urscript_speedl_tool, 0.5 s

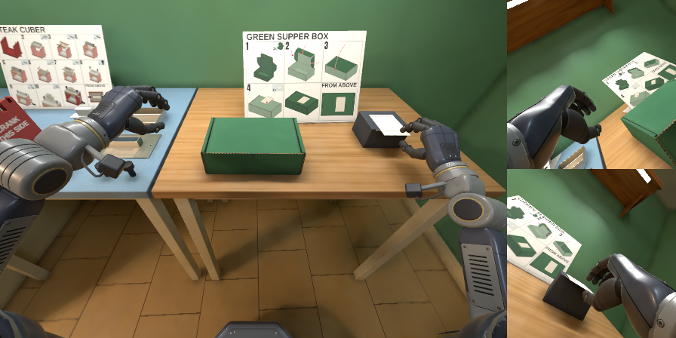R 415 323 443, 1 47 88, 1 -88 47, 20, tips 15 31 124, 21 66 125, 4 67 125, -13 67 122, -28 68 109. L -211 234 405, 30 62 73, -23 79 -57, 27, tips 15 -26 125, 21 -68 125, 4 -68 125, -13 -69 121, -27 -71 109. Base. Head 0 45. Camera 1270, 0 71 71, 100 0 0

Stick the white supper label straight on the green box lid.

speedl(in_tool([0.000, 0.015, 0.056, -0.01, 0.02, -0.01]), a=5) # right
rq_move(199) # right
set_thumb([0.000, -0.010, 0.003]) # right
set_index([0.000, 0.001, 0.001]) # right
set_middle([0.000, -0.002, 0.002]) # right
set_ring([0.000, 0.000, 0.000]) # right
set_little([0.000, 0.000, 0.000]) # right
speedl(in_tool([0.000, 0.000, 0.000, 0.00, 0.00, 0.00]), a=5) # left
rq_move(182) # left
set_thumb([0.000, 0.000, 0.000]) # left
set_index([0.000, 0.000, 0.000]) # left
set_middle([0.000, 0.000, 0.000]) # left
set_ring([0.000, 0.000, 0.000]) # left
set_little([0.000, 0.000, 0.000]) # left
set_base([0.000, 0.000, 0.000])
set_head([0.00, 0.00])
